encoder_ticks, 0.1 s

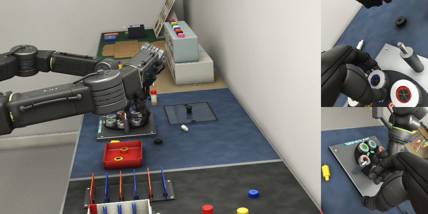R joints 99 36 -93 76 121 -66 -45, 581 -106 114, 0 0 -100, 18 98 0, 30, tips 12 18 104, 20 61 106, 5 60 105, -8 34 55, -18 33 50. L joints 95 19 -102 71 98 -45 -1, 629 -4 35, 0 0 -100, -63 78 0, 27, tips 12 -19 104, 20 -59 105, 4 -59 105, -8 -34 53, -17 -33 48. Torso joints 623. Base. Camera -232 -1489 604, 52 80 -29, 83 -56 -7
3169,2462,990,2916,3428,1301,1542,30,12,18,104,20,61,106,5,60,105,-8,34,55,-18,33,50,3124,2267,892,2854,3160,1538,2038,27,12,-19,104,20,-59,105,4,-59,105,-8,-34,53,-17,-33,48,623,0,0,2048

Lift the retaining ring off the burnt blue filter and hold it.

3169,2462,990,2917,3428,1301,1542,30,12,18,105,20,61,106,5,60,105,-8,34,55,-18,32,50,3128,2267,895,2854,3162,1533,2039,13,17,-55,88,17,-40,99,5,-41,98,-8,-34,51,-17,-33,47,623,0,0,2048
